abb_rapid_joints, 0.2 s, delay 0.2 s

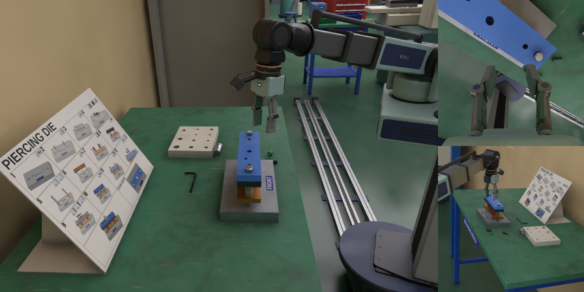R joints -55 104 103 103 0 -100 -2, 431 543 177, 4 6 -100, 83 -55 0, 45. Torso joints 614. Base. Camera 175 1352 556, 39 -80 -46, -91 -42 -4
MoveAbsJ [-54.9,103.9,102.8,103.4,0.1,-99.6,-1.7], vmax, fine, tool0;
g_MoveTo 45.4;
Set_torso [613.7];
Set_base [0.0,0.0,0.0];

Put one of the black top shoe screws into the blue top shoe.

MoveAbsJ [-54.4,102.9,72.6,73.3,-4.5,-97.0,35.9], vmax, fine, tool0;
g_MoveTo 36.0;
